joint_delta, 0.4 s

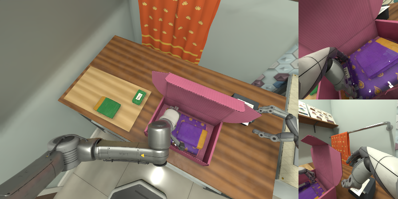R joints 45 57 -71 73 9 34 98, 710 -229 190, 3 79 -61, 84 32 44, 57, tips 13 15 134, 25 88 135, 7 88 135, -11 88 131. L joints 29 23 -57 102 2 -80 67, 600 58 46, 2 0 -100, -100 0 -2, 104, tips 9 9 133, 25 -112 135, 6 -112 135, -11 -113 131. Torso joints 798. Base. Camera 385 37 729, 37 24 -90, 47 -88 -4

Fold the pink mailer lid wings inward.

R454515503579490421505499t500500500i500500500m500499500r500500500 L500499502494513499497486t500497501i500500500m500507501r500501500 B500500500
